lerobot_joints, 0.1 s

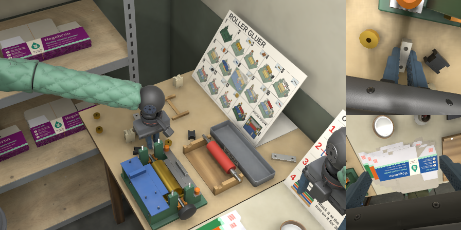R joints 98 28 -85 100 -82 97 -107, 752 2 303, 0 0 -100, 0 -100 0, 110. L joints 76 82 -91 112 82 -76 -61, 618 558 16, 0 -1 -100, -100 4 0, 13. Torso joints 630. Base. Camera 226 -247 1103, 35 59 -73, 87 -49 1
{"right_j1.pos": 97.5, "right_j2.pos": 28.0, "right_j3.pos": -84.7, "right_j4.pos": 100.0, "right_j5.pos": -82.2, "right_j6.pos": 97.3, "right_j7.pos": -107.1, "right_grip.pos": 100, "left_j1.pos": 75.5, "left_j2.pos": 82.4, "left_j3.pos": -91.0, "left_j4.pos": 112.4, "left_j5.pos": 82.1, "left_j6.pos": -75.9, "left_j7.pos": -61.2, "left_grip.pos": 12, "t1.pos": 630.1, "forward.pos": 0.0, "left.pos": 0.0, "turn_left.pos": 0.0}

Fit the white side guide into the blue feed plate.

{"right_j1.pos": 97.5, "right_j2.pos": 28.0, "right_j3.pos": -84.7, "right_j4.pos": 100.1, "right_j5.pos": -82.2, "right_j6.pos": 97.3, "right_j7.pos": -107.1, "right_grip.pos": 100, "left_j1.pos": 76.5, "left_j2.pos": 83.0, "left_j3.pos": -89.7, "left_j4.pos": 113.5, "left_j5.pos": 82.6, "left_j6.pos": -78.1, "left_j7.pos": -60.4, "left_grip.pos": 0, "t1.pos": 630.2, "forward.pos": 0.0, "left.pos": 0.0, "turn_left.pos": 0.0}
